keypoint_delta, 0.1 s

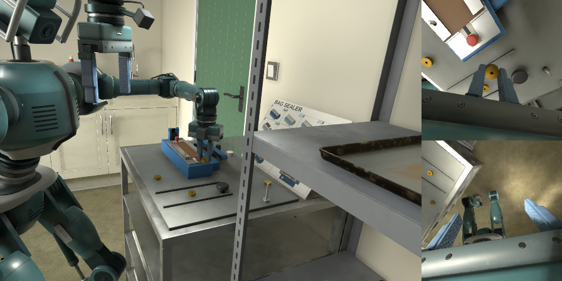R -190 98 568, 0 100 0, -20 0 -98, 110. L -1 372 936, 0 100 0, 93 0 -36, 22. Base. Camera 481, 2 31 95, 100 -5 0

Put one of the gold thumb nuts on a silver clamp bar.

R500500500 L496482531478500512518500490 B500500500
